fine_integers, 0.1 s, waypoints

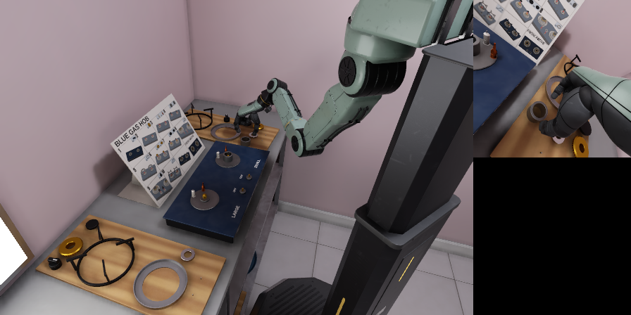R 687 -91 81, 0 1 -100, 78 63 0, 38, tips 19 16 149, 20 96 150, 8 52 89, -13 48 79. Base. Camera -322 630 865, 66 -44 -61, -54 -84 1
68739,-9084,8116,-13528,-28277,-80,3832,1939,1639,14855,1974,9553,15014,759,5210,8906,-1330,4813,7930,0,0,0

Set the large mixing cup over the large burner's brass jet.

68604,-8979,7693,-13518,-28313,-83,3845,1943,1645,14854,1976,9574,15016,757,5222,8898,-1332,4810,7832,1,-1,-1
